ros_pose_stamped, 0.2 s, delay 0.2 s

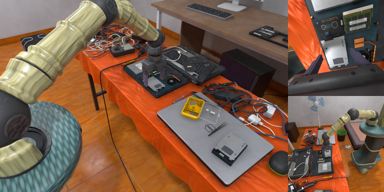R 644 242 763, 1 0 -100, 100 1 1, 88. Camera 144 -387 1345, 43 62 -65, 82 -58 0
pose: {position: {x: 0.6436, y: 0.2425, z: 0.7631}, orientation: {x: 0.703, y: 0.711, z: 0.004, w: 0.001}}
gripper: {position: 0.0880}

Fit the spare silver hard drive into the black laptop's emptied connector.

pose: {position: {x: 0.6436, y: 0.2430, z: 0.8309}, orientation: {x: 0.703, y: 0.711, z: 0.004, w: 0.002}}
